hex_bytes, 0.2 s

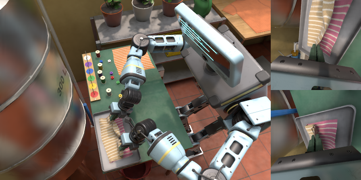R -120 929 450, -51 85 -15, 81 53 24, 2. L -62 922 287, -52 85 -14, 81 53 24, 2. Base. Camera 983, 0 82 57, 100 0 0

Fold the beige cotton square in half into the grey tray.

80086F80982C8027FEFAB7FE88981181E8077FDFFF800800800
